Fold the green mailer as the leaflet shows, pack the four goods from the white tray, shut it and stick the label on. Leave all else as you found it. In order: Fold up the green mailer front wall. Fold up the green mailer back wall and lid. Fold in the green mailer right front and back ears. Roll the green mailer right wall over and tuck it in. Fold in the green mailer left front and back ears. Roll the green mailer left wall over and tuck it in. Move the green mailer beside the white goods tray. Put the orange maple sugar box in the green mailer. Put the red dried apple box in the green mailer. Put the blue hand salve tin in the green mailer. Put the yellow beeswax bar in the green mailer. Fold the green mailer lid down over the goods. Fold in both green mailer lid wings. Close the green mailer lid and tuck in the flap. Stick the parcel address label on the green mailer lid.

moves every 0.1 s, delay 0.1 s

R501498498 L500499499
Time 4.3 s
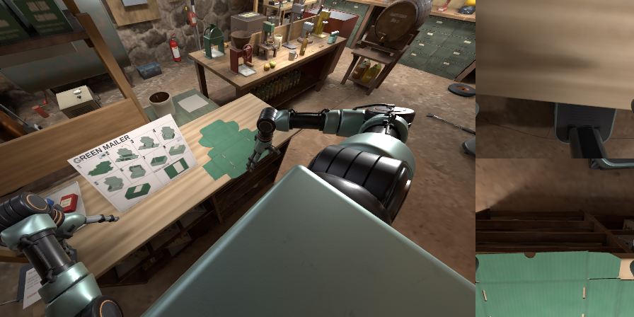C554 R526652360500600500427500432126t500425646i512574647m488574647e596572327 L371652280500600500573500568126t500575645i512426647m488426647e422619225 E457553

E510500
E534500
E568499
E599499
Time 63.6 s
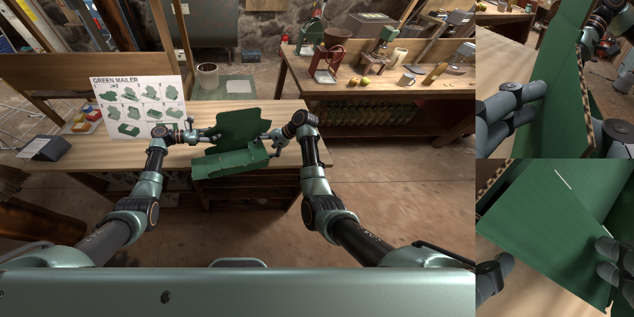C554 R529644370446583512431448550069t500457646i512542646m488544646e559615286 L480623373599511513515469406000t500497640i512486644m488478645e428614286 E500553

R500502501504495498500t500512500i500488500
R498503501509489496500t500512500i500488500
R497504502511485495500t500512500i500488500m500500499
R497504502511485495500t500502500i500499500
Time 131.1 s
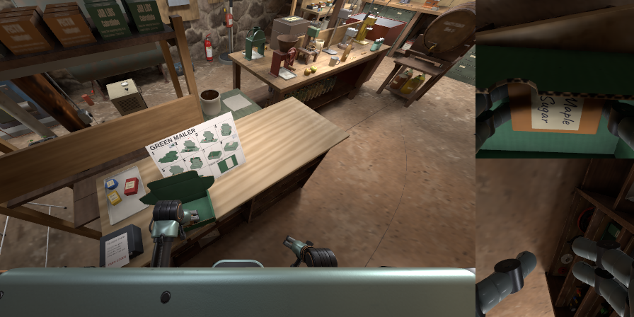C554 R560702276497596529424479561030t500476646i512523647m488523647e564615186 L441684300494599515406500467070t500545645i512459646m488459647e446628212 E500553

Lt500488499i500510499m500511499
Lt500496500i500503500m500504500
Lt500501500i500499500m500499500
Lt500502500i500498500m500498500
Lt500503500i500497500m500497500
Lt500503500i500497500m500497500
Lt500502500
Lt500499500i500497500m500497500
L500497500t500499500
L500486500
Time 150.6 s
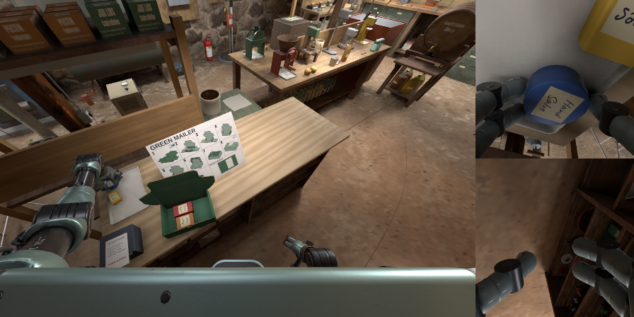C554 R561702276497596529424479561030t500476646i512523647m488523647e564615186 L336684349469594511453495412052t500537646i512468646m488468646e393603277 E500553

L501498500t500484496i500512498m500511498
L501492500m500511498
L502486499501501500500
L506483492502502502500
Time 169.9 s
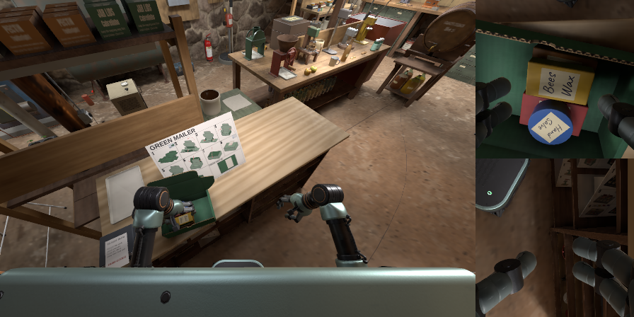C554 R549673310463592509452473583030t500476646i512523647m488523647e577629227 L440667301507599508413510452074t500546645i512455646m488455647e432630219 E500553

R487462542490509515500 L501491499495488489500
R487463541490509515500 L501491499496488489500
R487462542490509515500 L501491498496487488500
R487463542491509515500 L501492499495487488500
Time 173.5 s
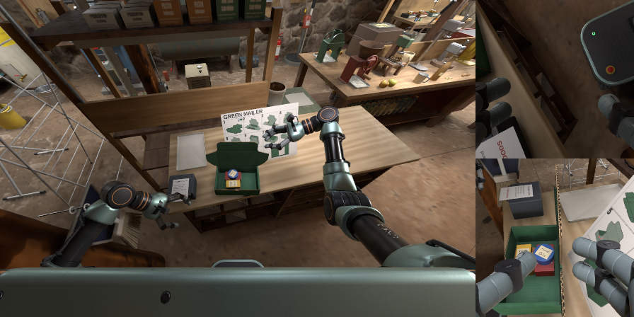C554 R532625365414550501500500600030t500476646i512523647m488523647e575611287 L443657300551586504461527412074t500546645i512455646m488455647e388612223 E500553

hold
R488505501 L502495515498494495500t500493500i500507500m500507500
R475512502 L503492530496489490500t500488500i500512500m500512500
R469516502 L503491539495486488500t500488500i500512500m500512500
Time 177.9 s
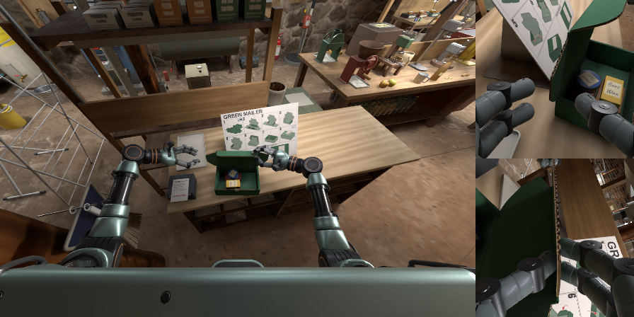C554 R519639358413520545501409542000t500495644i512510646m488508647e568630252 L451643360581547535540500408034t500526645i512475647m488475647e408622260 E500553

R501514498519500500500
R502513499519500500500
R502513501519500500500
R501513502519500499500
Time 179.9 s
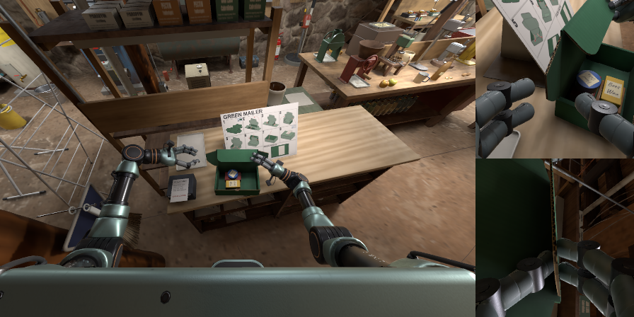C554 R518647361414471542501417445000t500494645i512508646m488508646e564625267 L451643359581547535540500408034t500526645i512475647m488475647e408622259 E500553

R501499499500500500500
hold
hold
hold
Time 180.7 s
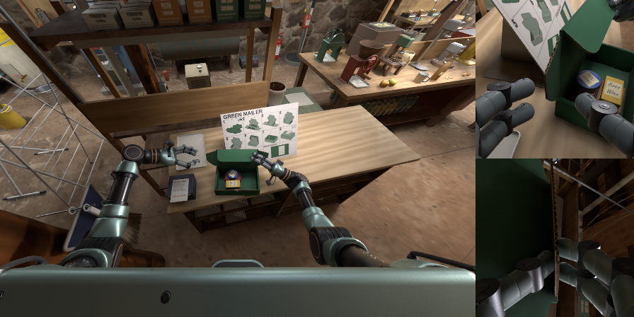C554 R518647361414471542501417445000t500494645i512508646m488507646e564625266 L451643359581547535540500408034t500526645i512475647m488475647e408622259 E500553

hold
Rt500511495i500488495m500488495
Rt500503499i500497499m500497499
Rt500499500i500501500m500501500
Rt500498500i500502500m500502500
Rt500496499i500502499m500503499
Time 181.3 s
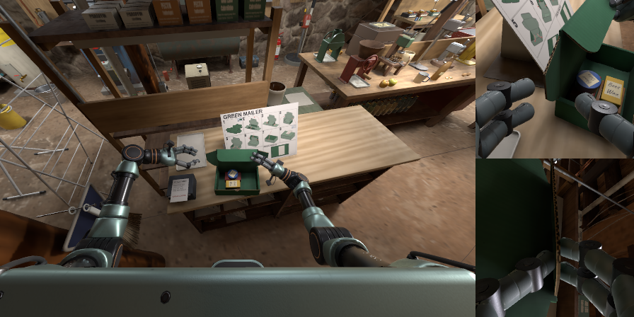C554 R518647361414471542501417445000t500493645i512510647m488509647e564625266 L451643359581547535540500408034t500526645i512475647m488475647e407622259 E500553

Rt500494500i500503499m500504499
Rt500486500i500512499m500514499
Rt500485501i500515499m500517499
Ri500513499m500513500
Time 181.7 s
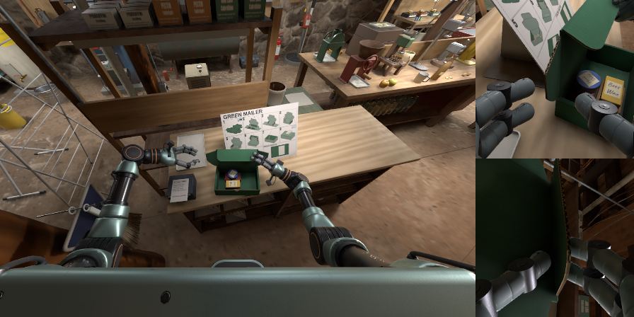C554 R518647360414471542501417445014t500486645i512518647m488515646e564625266 L451643359581547535540500408034t500526645i512475647m488475647e408622259 E500553

R500499499i500508498m500505500
Rt500495501m500499501
Ri500503499m500500501
Rt500504499i500497500m500498500
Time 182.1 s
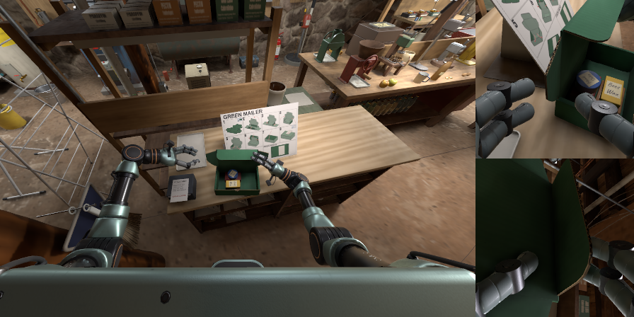C554 R518647361414471542501417445035t500477645i512532646m488527646e564625266 L451643359581547535540500408034t500526645i512475647m488475647e407622259 E500553

Rt500511497i500490500m500493498
R504499497499500499500t500516494i500485498m500489496
R513499491498500499500t500494501i500495501m500501500
R524499484498500499500t500488503i500494501
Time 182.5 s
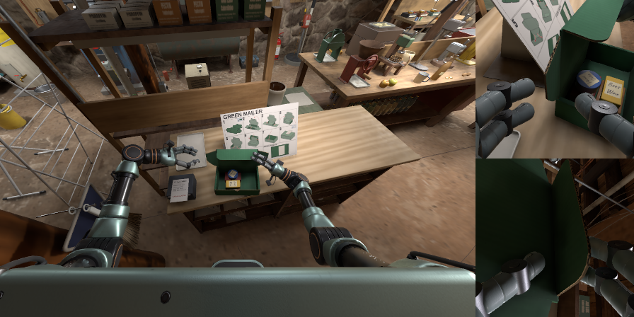C554 R519647360414472542501416445022t500486642i512529646m488521645e564626265 L451643359581547535540500408034t500526645i512475647m488475647e408622259 E500553

R532499479m500506502
R531499481498500501500i500495500
R521498489491501503500i500498500
R510497497484501504500i500501500
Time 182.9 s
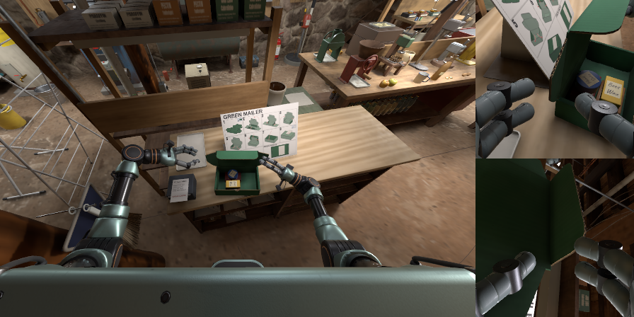C554 R528647354413474543499415447032t500475645i512525647m488525646e572628257 L451643359581547535540500408034t500526645i512475647m488475647e407622259 E500553

R504497501481502504500
R504497501481502504500
R505498500481502504500
R506497500481502504500
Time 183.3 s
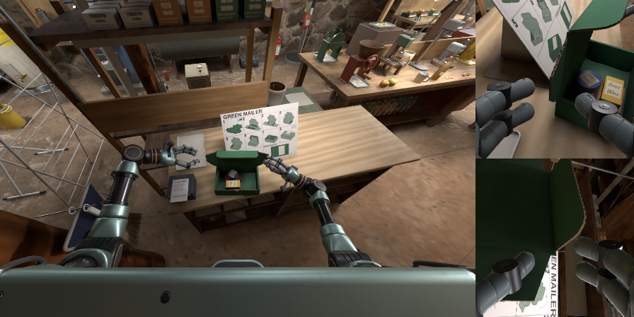C554 R533646353416481551504404471034t500474645i512525647m488525646e574629249 L451643359581547535540500408034t500526645i512475647m488475647e408622259 E500553

R506497501481502504500
R505497501481502504500
R505498501482502504500
R505498501481502504500
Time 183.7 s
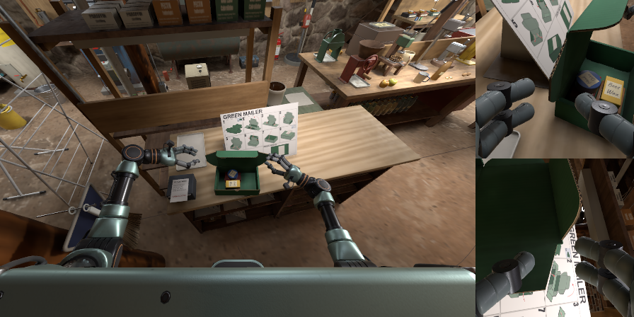C554 R535646354418491557509400498034t500474645i512525647m488525646e576629245 L451643359581547535540500408034t500526645i512475647m488475647e407622259 E500553

R505497501480502504500
R505497501481502504500
R505498501481502505500
R505498501481502505500
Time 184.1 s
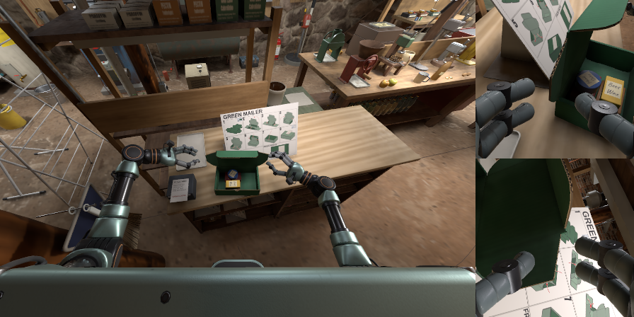C554 R537645355420503560515404524034t500474645i512525647m488525646e579629242 L451643359581547535540500408034t500526645i512475647m488475647e407622259 E500553

R505497501481502504500
R505497501481502504500
R506497501481502504500
R505497501481501504500
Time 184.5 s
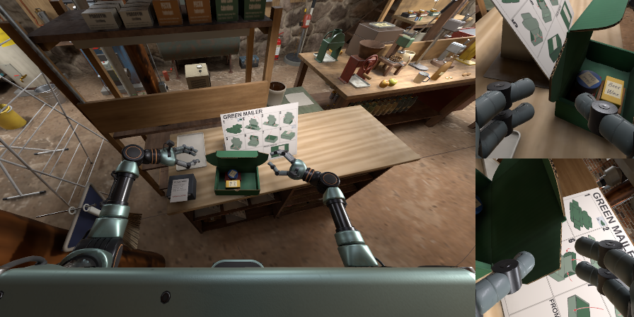C554 R539645356421514560522416549034t500474645i512525647m488525646e582628242 L451643359581547535540500408034t500526645i512475647m488475647e407622259 E500553

R505497502481501504500
R505497502480502504500
R505497502481502504500
R505497501480502504500
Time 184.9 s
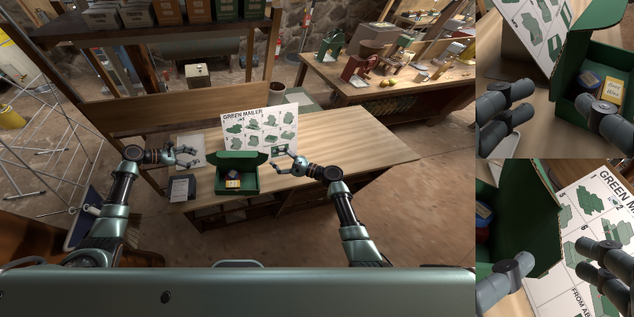C554 R541644357421526556528434569034t500474645i512525647m488525646e585627244 L451643359581547535540500408034t500526645i512475647m488475647e407622259 E500553

R506497502480502504500
R505497502481502504500
R505498502481502504500
R505498502481502504500
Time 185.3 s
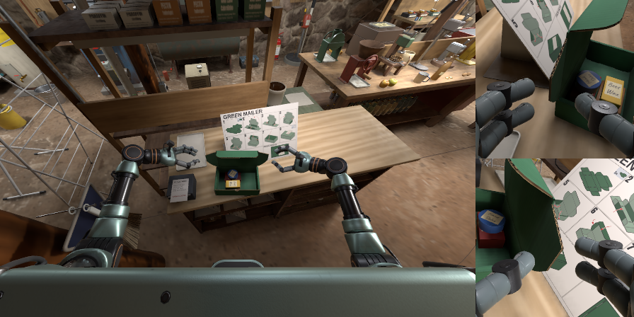C554 R544644358421536550534457584034t500474645i512525647m488525646e587625249 L451643359581547535540500408034t500526645i512475647m488475647e407622259 E500553

R505497502481502504500
R505497501481502504500
R506497502481502504500
R505498502483501504500
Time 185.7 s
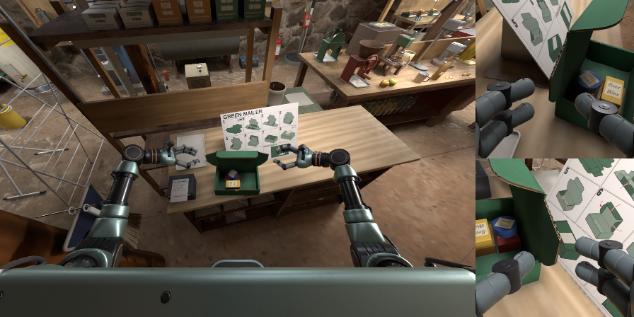C554 R546644359420544541538484591034t500474645i512525647m488525646e588623255 L451643359581547535540500408034t500526645i512475647m488475647e407622259 E500553

R503498500490500502500
hold
hold
hold
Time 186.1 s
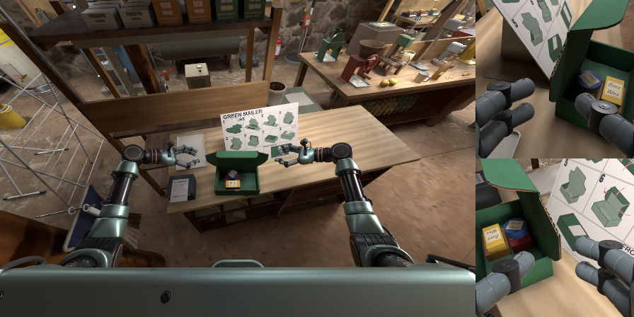C554 R547643359419547534539501592034t500474645i512525647m488525646e588622260 L451643359581547535540500408034t500526645i512475647m488475647e407622259 E500553

hold
R493504502 L507503501
R486508506500498500500 L514507504
R482509507 L517509506
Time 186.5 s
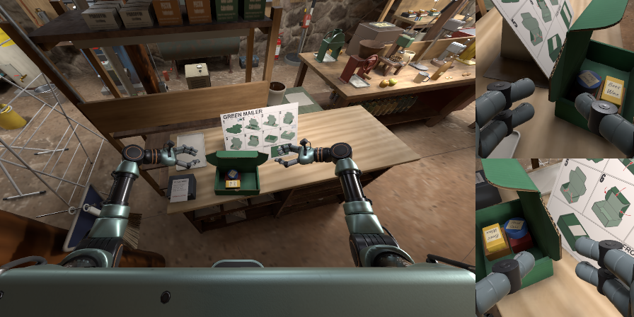C554 R546644360419547535539500592034t500474645i512525647m488525646e587622260 L452644359581547535540500408034t500526645i512475647m488475647e408622259 E500553

R483508507500498500500 L517510506
R483509506 L517509506
R483509505 L517508506
R483508505 L517508506
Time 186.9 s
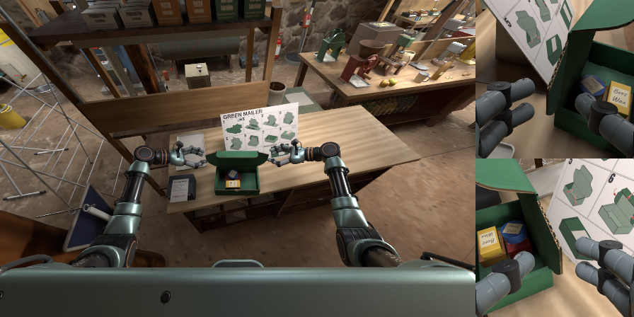C554 R539648363418547532537500593034t500474645i512525647m488525646e580623264 L459648362581547535540500408034t500526645i512475647m488475647e416624261 E500553

R484507505 L516508505
R489505503 L510505503
hold
hold
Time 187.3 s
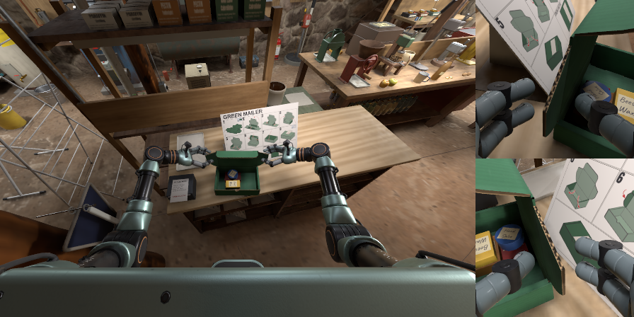C554 R533651365418547532537500593034t500474645i512525647m488525646e575623267 L465651364581547535540500408034t500526645i512475647m488475647e421625264 E500553

hold
hold
hold
L500499499
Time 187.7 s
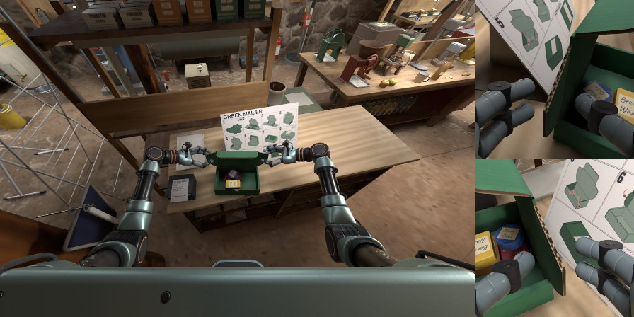C554 R533652365418547532537500593034t500474645i512525647m488525646e575623267 L465652364581547535540500408034t500526645i512475647m488475647e421625264 E500553

R501498499
hold
R500499498
hold
hold
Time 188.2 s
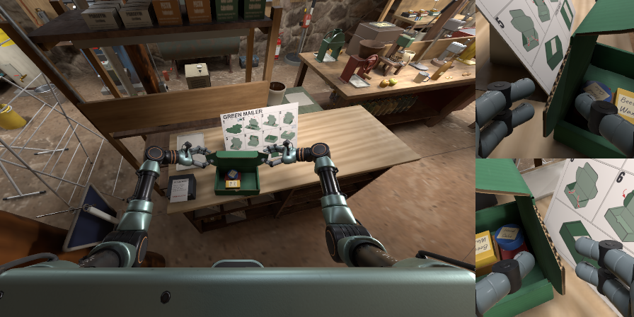C554 R533652365418547532537500593034t500474645i512525647m488525646e575623267 L465652364581547535540500408034t500526645i512475647m488475647e421625264 E500553

Rt500505500i500494500m500495500 Lt500495500i500505500m500505500
hold
Rt500505500 Lt500495500i500506500m500505500
Rt500505500i500494500m500495500 Lt500495500i500506500m500505500
Rt500505500i500494500m500495500 Lt500495500i500506500m500505500
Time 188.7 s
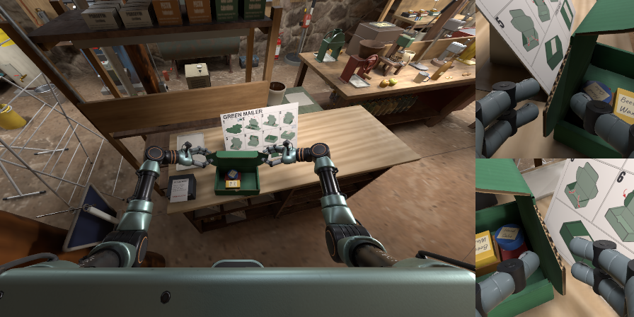C554 R533652365418547532537500593025t500479645i512520647m488521646e575623267 L465652364581547535540500408025t500522645i512480647m488479647e421625264 E500553

Rt500505500i500494500 Lt500495500i500506500m500505500
Rt500505500i500494500m500495500 Lt500495500i500506500m500505500
Rt500505500i500494500m500495500 Lt500495500i500506500m500505500
Rt500505500i500494500m500495500 Lt500495500i500506500m500505500
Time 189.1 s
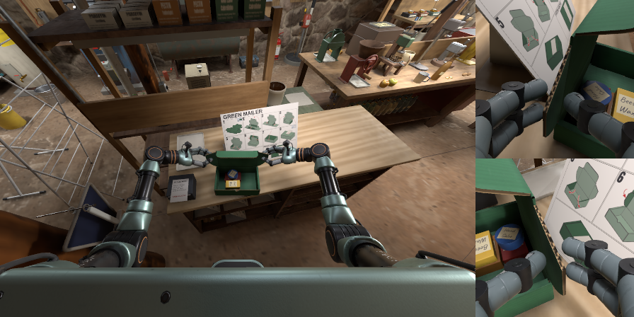C554 R533652365418547532537500593013t500485645i512513647m488516646e575623267 L465652364581547535540500408013t500516645i512487647m488485647e421625264 E500553

Rt500505500i500494499m500495500 Lt500495500i500506500m500505500
Rt500505500i500494499m500495500 Lt500495500i500506500m500505500
Rt500499500i500496500m500495500 Lt500495500m500501499
Rt500502499i500499499m500498499 Lt500499500i500502499m500502499
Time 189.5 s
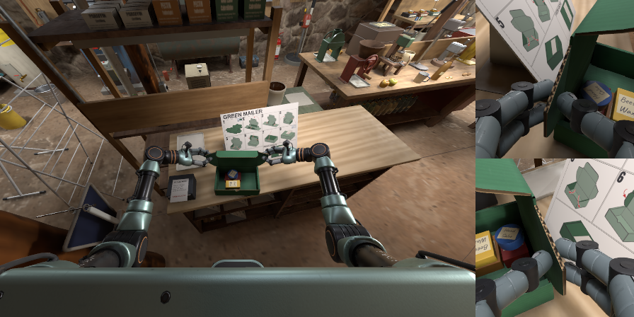C554 R533652365418547532537500593002t500490646i512507647m488511647e575623267 L465652364581547535540500408002t500510645i512493647m488489647e421625264 E500553

Rt500507497i500496498m500495498 Lt500495497i500505497m500506497
Rt500513494i500493496m500493496 Lt500491495i500509495m500510496
Rt500514494i500492496m500492496 Lt500488494i500511495m500511496
Ri500491496m500491496
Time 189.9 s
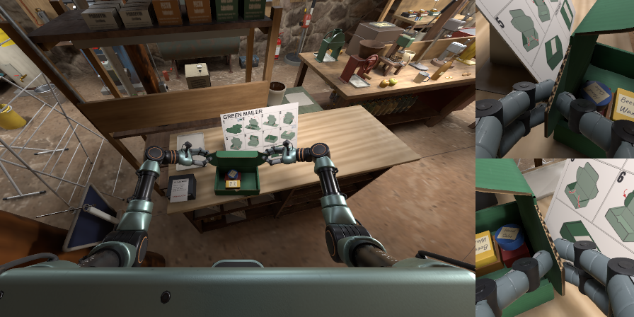C554 R533652365418547532537500593000t500491645i512505646m488509646e575623266 L465652364581547535540500408000t500509645i512494647m488491646e421625264 E500553

hold
hold
hold
R500499497500503500500 L500499497500498500500
R499499493500509500500 L501499494500493500500
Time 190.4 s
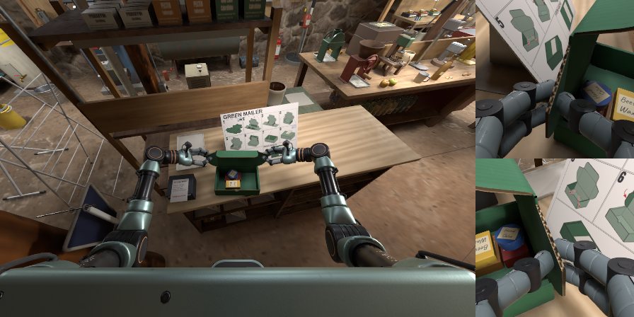C554 R533652365418547532537500593000t500491645i512505646m488509646e575623266 L465652364581547535540500408000t500509645i512495647m488491646e421625264 E500553

R499500489500513500500 L502500491500490500500
R498500487500514500500 L502500489501489500500
R496501488500514500500 L504501490501488500500
R494501489500514500500 L506501490500487500500
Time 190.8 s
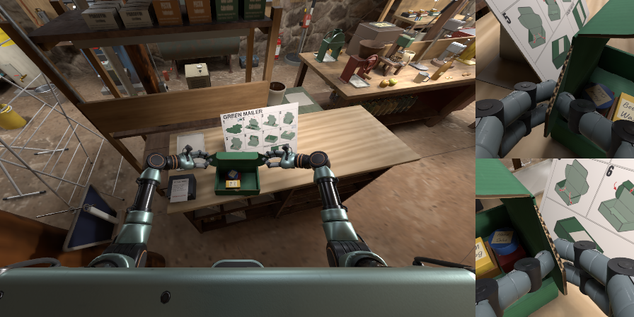C554 R532652362424547544550500586000t500492645i512505646m488510646e574627256 L465652362576547545550500414000t500508645i512495646m488491647e422628256 E500553

R493502489500514500500 L508501489500487499500
R491502488500513501500t500510495m500488495 L509502488500487499500
R487503486501513501500 L513503487501487499500
R482504485503514501500 L518504485502487500500
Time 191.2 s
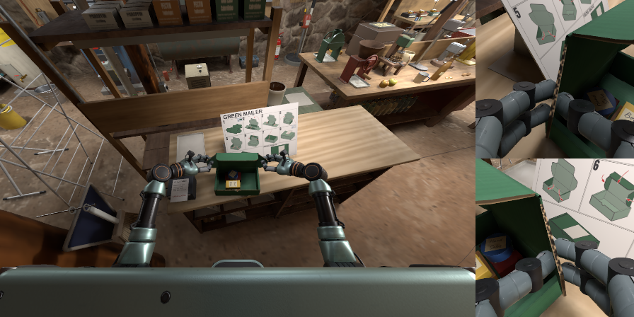C554 R531652358434547559567500575000t500493644i512506646m488510646e569631245 L467652358566547558566501425000t500508645i512494647m488491646e426631245 E500553

R479506484505513501500i500488495m500491496 L522506484505487499500
R478508486507510501500i500489496m500494498 L522508485507490499500m500506498
R481510488509506501500 L519510487509494500500
R484512488509503500500 L516513488509497500500m500508496
